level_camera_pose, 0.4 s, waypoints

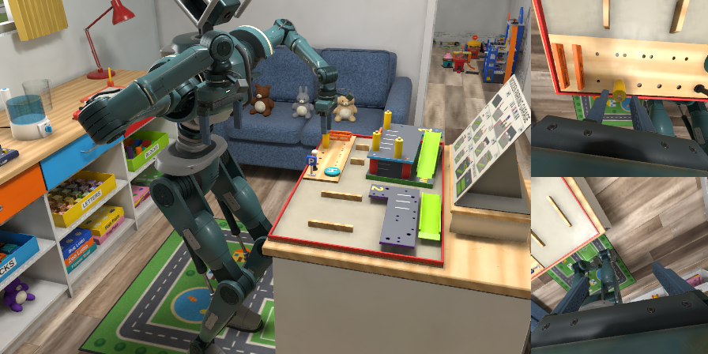R -119 453 1127, -1 100 0, -58 -1 -81, 110. L 208 705 1749, 0 100 -1, -46 0 -89, 38. Base. Camera 800, -1 46 89, 100 3 0
R470613532499600500442499419110 L552676687500600499454500411038 B500500500

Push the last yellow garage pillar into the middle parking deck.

L552685687501600499453500411038
